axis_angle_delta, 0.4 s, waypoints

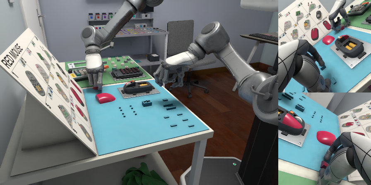R 670 -65 3, -6 5 -100, -15 99 5, 13, tips 16 30 122, 18 72 124, 7 47 80, -11 44 71. L 397 36 58, 17 -3 -99, -97 -18 -16, 21, tips 15 -25 123, 17 -76 123, 7 -47 80, -11 -44 71. Base. Camera 495 720 363, 1 -90 -44, -100 -1 0

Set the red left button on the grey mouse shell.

right position: 0.0 0.0 -0.1; rotation: 0.90 -0.43 0.02 0.1; gripper: 0.6; thumb: 0.1 0.4 0.1; index: 0.1 -0.7 0.0; middle: 0.0 0.0 0.0; ring: 0.0 -0.1 0.0
left position: 0.0 0.0 0.0; thumb: 0.0 -0.1 0.0; index: 0.0 -0.1 0.1; middle: 0.0 0.0 0.0; ring: 0.0 0.0 -0.1
base: 0.0 0.0 0.0
